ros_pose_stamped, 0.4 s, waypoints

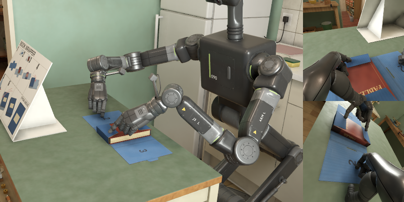R 548 -213 -3, 2 5 -100, 41 91 5, 27, tips 16 18 106, 16 76 108, 6 43 74, -10 40 66, -22 39 60. L 561 12 39, -2 -58 -82, -100 3 0, 69, tips 15 8 123, 15 -107 123, 6 -44 74, -10 -40 66, -22 -39 60. Base. Camera 1143 1033 589, -52 -78 -35, -84 54 5
right_pose: {position: {x: 0.5476, y: -0.2131, z: -0.0031}, orientation: {x: 0.211, y: 0.977, z: 0.025, w: 0.006}}
right_gripper: {position: 0.0273}
right_thumb: {thumb_x: 0.0158, thumb_y: 0.0176, thumb_z: 0.1063}
right_index: {index_x: 0.0161, index_y: 0.0765, index_z: 0.1077}
right_middle: {middle_x: 0.0063, middle_y: 0.0434, middle_z: 0.0743}
right_ring: {ring_x: -0.0100, ring_y: 0.0403, ring_z: 0.0664}
right_little: {little_x: -0.0216, little_y: 0.0390, little_z: 0.0601}
left_pose: {position: {x: 0.5611, y: 0.0116, z: 0.0392}, orientation: {x: 0.664, y: -0.684, z: 0.212, w: 0.218}}
left_gripper: {position: 0.0687}
left_thumb: {thumb_x: 0.0152, thumb_y: 0.0081, thumb_z: 0.1229}
left_index: {index_x: 0.0151, index_y: -0.1075, index_z: 0.1229}
left_middle: {middle_x: 0.0064, middle_y: -0.0439, middle_z: 0.0743}
left_ring: {ring_x: -0.0097, ring_y: -0.0401, ring_z: 0.0661}
left_little: {little_x: -0.0215, little_y: -0.0391, little_z: 0.0597}
base: {forward: 0.0000, left: 0.0000, turn_left: 0.000}

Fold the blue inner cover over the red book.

right_pose: {position: {x: 0.5486, y: -0.2042, z: -0.0031}, orientation: {x: 0.207, y: 0.978, z: 0.033, w: 0.004}}
right_gripper: {position: 0.0281}
right_thumb: {thumb_x: 0.0159, thumb_y: 0.0171, thumb_z: 0.1060}
right_index: {index_x: 0.0159, index_y: 0.0763, index_z: 0.1076}
right_middle: {middle_x: 0.0063, middle_y: 0.0433, middle_z: 0.0746}
right_ring: {ring_x: -0.0104, ring_y: 0.0405, ring_z: 0.0661}
right_little: {little_x: -0.0216, little_y: 0.0392, little_z: 0.0602}
left_pose: {position: {x: 0.5616, y: 0.0124, z: 0.0363}, orientation: {x: 0.662, y: -0.686, z: 0.212, w: 0.214}}
left_gripper: {position: 0.0683}
left_thumb: {thumb_x: 0.0097, thumb_y: 0.0074, thumb_z: 0.1226}
left_index: {index_x: 0.0145, index_y: -0.1109, index_z: 0.1208}
left_middle: {middle_x: 0.0063, middle_y: -0.0432, middle_z: 0.0746}
left_ring: {ring_x: -0.0097, ring_y: -0.0402, ring_z: 0.0656}
left_little: {little_x: -0.0212, little_y: -0.0393, little_z: 0.0591}
base: {forward: -0.0001, left: -0.0003, turn_left: 0.000}
